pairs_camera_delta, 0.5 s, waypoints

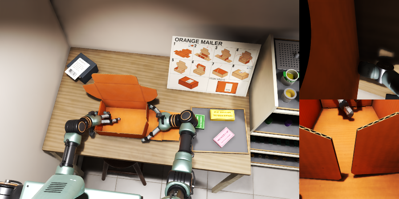R -23 114 1438, -86 9 51, 13 -91 38, 126, tips 0 -90 135, 12 87 138, -12 84 140. L -228 75 1490, 42 -21 88, -91 -15 39, 46, tips 0 18 130, 12 -83 138, -12 -7 126. Base. Camera 1398, 0 -42 -91

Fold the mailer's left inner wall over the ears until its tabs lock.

R: position x=+2 y=+10 z=+21 rotation rx=+0.3 ry=-4.3 rz=+2.4 thumb thumb_x=+0 thumb_y=+8 thumb_z=+5 index index_x=+0 index_y=-5 index_z=+3 middle middle_x=+0 middle_y=-3 middle_z=+1 | L: position x=+1 y=-1 z=-2 rotation rx=+0.4 ry=+0.1 rz=-0.1 grip=-13 thumb thumb_x=+0 thumb_y=-4 thumb_z=-1 index index_x=+0 index_y=-2 index_z=-1 middle middle_x=+0 middle_y=+2 middle_z=-1 | base forward=+0 left=+0 turn_left=+0.0
